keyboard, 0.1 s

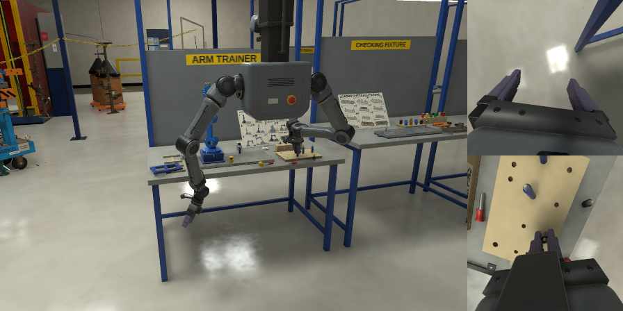R 420 640 2034, 24 94 24, 71 0 -71, 13. L -283 937 1632, -42 88 -19, 16 28 95, 94. Base. Camera 1456, 0 31 95, 100 2 0

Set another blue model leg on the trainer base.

R> r11 w1 x13
